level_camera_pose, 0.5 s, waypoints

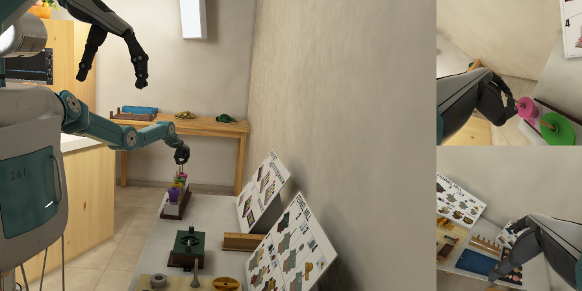R -186 51 732, 0 100 0, 97 0 -25, 96, tips 15 -12 123, 21 106 124, 4 106 125. L -131 502 1827, 5 99 9, -50 11 -86, 0, tips 18 -37 106, 20 -52 108, 7 -45 63. Base. Camera 662, 1 21 98, 100 -7 0
R454513433500600500597500475096t500500500i500500500m500500500 L467626707505599509450511414000t500500500i500500500m500500500 B500500500

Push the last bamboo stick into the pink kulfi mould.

L467628707505599510450511414000t501498499i500503498
